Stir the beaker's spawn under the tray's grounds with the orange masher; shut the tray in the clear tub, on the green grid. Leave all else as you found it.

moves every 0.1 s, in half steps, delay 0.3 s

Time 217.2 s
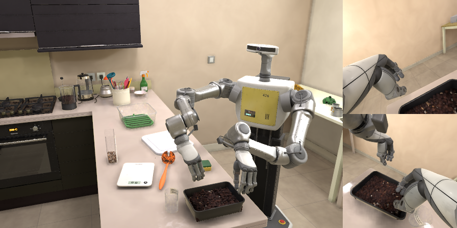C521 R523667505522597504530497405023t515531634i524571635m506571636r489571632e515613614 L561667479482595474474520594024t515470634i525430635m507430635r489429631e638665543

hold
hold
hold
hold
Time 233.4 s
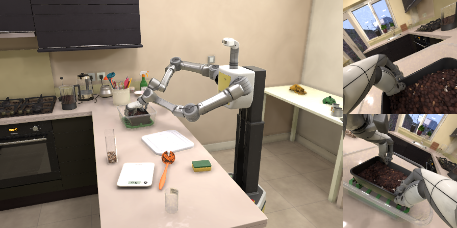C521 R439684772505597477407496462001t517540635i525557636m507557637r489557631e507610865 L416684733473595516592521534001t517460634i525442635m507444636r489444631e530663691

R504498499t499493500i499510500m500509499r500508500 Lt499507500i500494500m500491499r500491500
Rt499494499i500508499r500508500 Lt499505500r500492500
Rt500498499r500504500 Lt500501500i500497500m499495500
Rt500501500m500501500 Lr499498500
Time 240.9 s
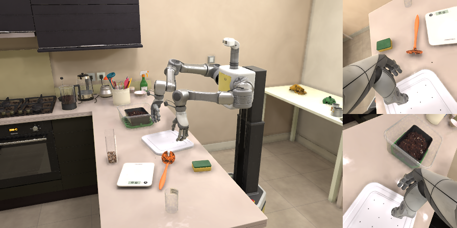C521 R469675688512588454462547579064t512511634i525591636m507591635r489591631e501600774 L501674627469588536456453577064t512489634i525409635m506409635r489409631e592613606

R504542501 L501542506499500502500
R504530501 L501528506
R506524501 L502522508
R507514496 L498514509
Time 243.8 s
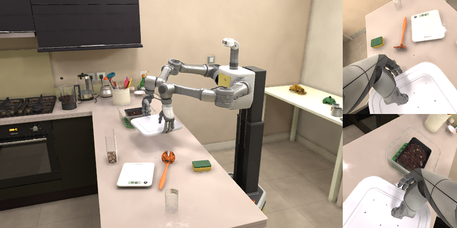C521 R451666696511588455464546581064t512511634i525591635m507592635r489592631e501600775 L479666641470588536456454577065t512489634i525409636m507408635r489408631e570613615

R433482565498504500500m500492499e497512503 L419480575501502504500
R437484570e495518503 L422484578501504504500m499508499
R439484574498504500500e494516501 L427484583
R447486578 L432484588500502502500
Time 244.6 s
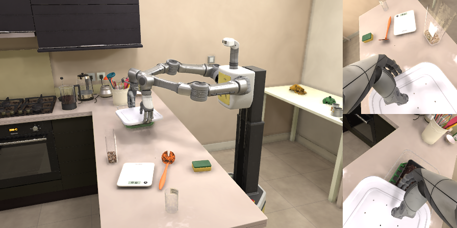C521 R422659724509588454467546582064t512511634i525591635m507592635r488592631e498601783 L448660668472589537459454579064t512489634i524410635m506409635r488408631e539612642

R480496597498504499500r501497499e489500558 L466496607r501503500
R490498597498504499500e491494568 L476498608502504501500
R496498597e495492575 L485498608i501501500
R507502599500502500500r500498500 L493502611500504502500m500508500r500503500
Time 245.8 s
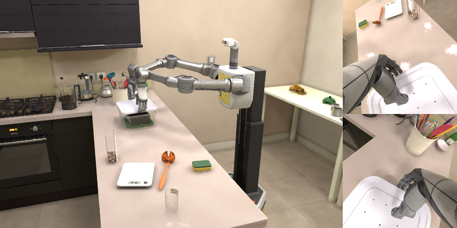C521 R414662779506588453471547584064t512511634i525591635m507592636r489592631e495598830 L436662722473589537464455582064t512489634i525409636m507408636r489408631e521612685

L504498509i500501500
hold
hold
Rm500491498r500497499
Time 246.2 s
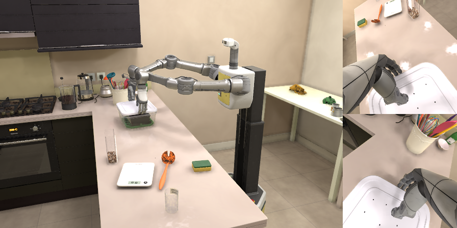C521 R415664779506588453472546584064t512511634i525591635m507592636r489592632e495599831 L436664721473589538464454582064t512489634i525410635m507409635r488408631e520614685

Li500501501
Lm499509499
Lr500503500
Rm499491499r499498500 Li500501500
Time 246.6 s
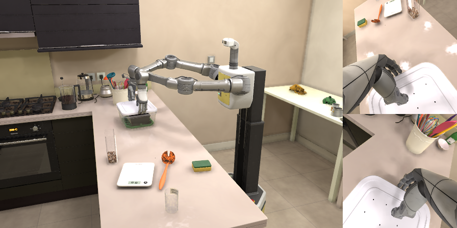C521 R415665780507588453472546584064t512511634i525591635m507591635r489591631e495599831 L436665722473589538464454582064t512489634i525409635m507409635r488408631e520614685

hold
R504500491 L505502505
R504504489 L505504505
R505508488 L507510503502498501500
R506512490498498500500r500498501 L505512503
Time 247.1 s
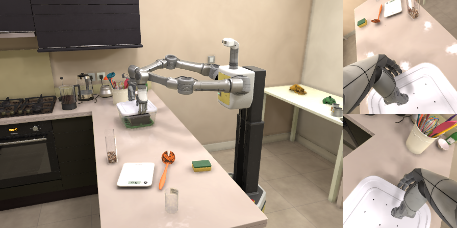C521 R415664780507588453472546584064t512511634i525591635m506591635r488591631e495599831 L436664722473589538464454582064t512489634i525409636m506409635r488408631e520614685

R506514490 L505516503
R506514492e494508485 L503514505
R506510492r501498500 L503510505
R506504492m500491500 L503504505
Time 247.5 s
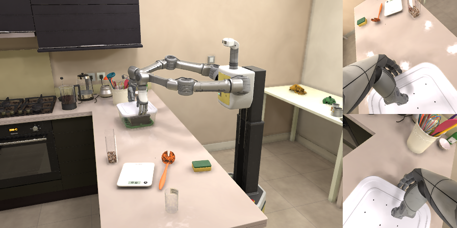C521 R414667779507588453471546584064t512511634i525591635m506591635r488591631e495600831 L436667721473589538464454581064t512489634i525409636m506409635r488408631e521615684

Li501501499
L503500505
Rr500499500 Lm500509500r501503500
hold
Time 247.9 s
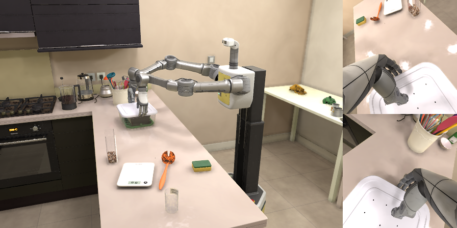C521 R414669779507588453471547584064t512511634i525591635m506591635r489591632e495600831 L436669721473589538464454581064t512489634i525409636m506409635r488408631e521617684

Rm500492499 Li499500500
R504498491r500499499 L501498504m500509499r500503500
R504500489i499499500 Li499500501
L501500504
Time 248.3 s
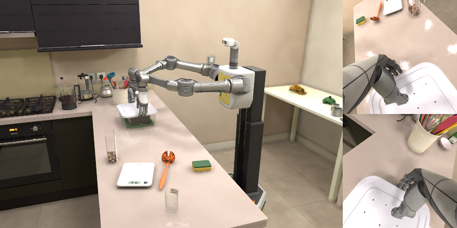C521 R414669779507588453471546584064t512511634i525591635m506591636r489592632e495600831 L436669721473589538464454581064t512489634i526409635m507409636r489408631e521617684

hold
R504498491
Ri500498500m500491498
Rr500498501 Lr499503500
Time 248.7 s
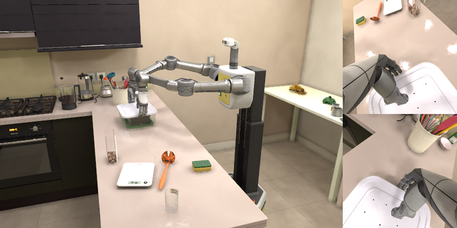C521 R414669779507588453471546584064t512511634i524591635m506592636r489592631e495601830 L436669721473589538464454581064t512489634i525409636m507409636r489408631e521617684

R506498492 L502498501m500509498
R504498499 L505498497
R501498504i501498500r499498500 L508498492
R500498508 L509498488
R500498508i500501500m500495500r500501500 L509498488m500504500r500499500
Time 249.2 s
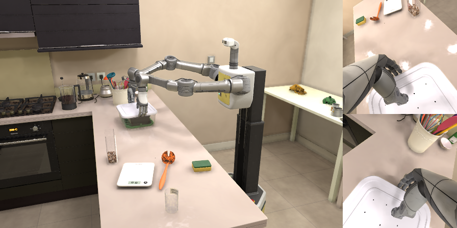C521 R414669779507588453471546584064t512511634i524591635m506591635r489592631e494601830 L436669721473589538464454581064t512489634i525409636m507409636r488409631e521617684

R501498506m500498500 L508498490r500498500
Rm500502501 Lm500497501r501497500
Ri500501500m500506501 Lm500494501
Rm500506501 Lm500494501r500499500
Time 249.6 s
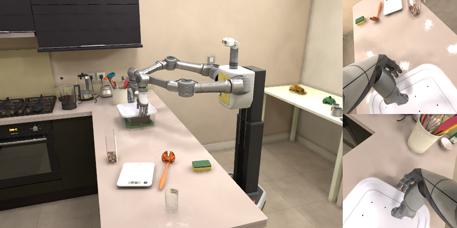C521 R413669781507588453471547583060t512511634i525589635m506584634r488590632e495601831 L437669719472588538464454581060t512489634i525409636m507416634r488411631e521617681

Rm500505500 L504498499m500496500
hold
Rm500501500 L505498497
hold
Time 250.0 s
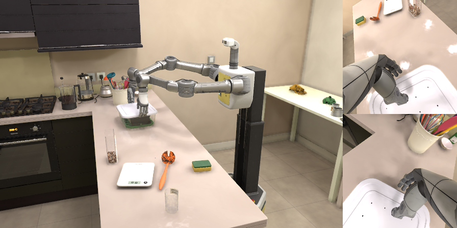C521 R413669781507588453471547583062t512511634i525591635m507589635r489591632e495601831 L437669719472588538464454581063t512489634i525409636m507411635r489408631e521617680

hold
hold
R504488499 L504490499
R503478497 L504478501
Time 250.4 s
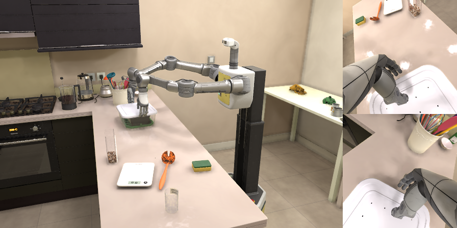C521 R413669781507588453471547583064t512511634i525591635m507591635r489591632e495601831 L437669719472588538464454581064t512489634i525409636m507409635r488408631e521617680

R506466492 L503466503
R509462486 L500462510
R514472474 L493472524
R518488465 L489488533
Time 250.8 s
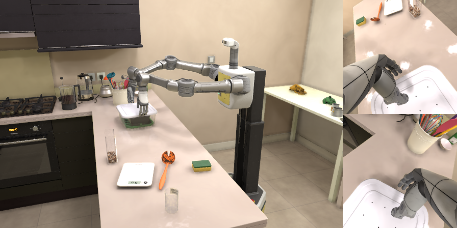C521 R413667781507588453471547583064t512511634i525591635m507591635r489591632e495600831 L437667719472588538464454581064t512489634i525409636m507409635r488408631e521616680

R515508470 L492510529
R508518484 L497520513
R504520493 L502520501e499508513
R505514495 L504516499
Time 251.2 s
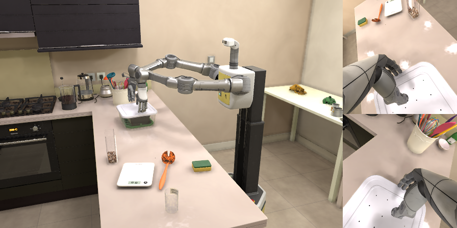C521 R415663776507588453471547583064t512511634i525591635m507591635r489591632e495598829 L435663724473588539464453581064t512489634i525409636m507409635r488408631e520614687

R506510499 L506510499
R504512501 L506512499
R502514500 L504512499
L502514500i500497500m500498501
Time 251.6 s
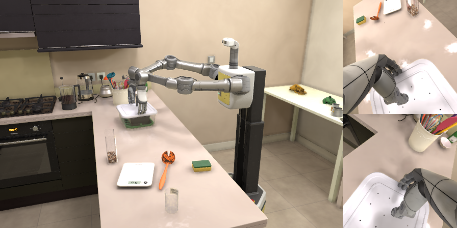C521 R416666774507588453471547583063t512511634i525591635m507591635r489591632e494600829 L434666725472588538464454581063t512489634i524410636m507410635r488408631e520615689

R503512497m500503501r500502500 Lm499497501
Ri500503501 Li500496500m499496501
Rm500504501 Li500495500m499495501r500498500
Li500494500m500494501r501497500
